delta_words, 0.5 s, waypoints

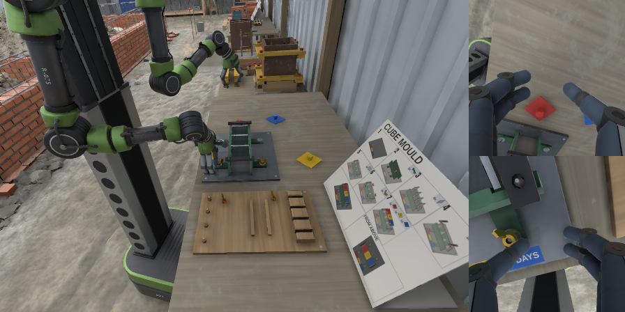R -115 602 730, 11 99 -2, -23 0 -97, 41, tips 0 -30 146, 12 28 147, -12 28 146. L -40 487 1288, 0 100 0, 97 0 25, 39, tips 0 29 145, 12 -27 147, -12 -28 147. Base. Camera 1500, -3 60 80, 100 6 0

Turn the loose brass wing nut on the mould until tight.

R right 13 down 1 away 39 tipaway 0 close 2t500502500i500501500m500500500 L left 1t500501500i500500500m500500500 B500500500
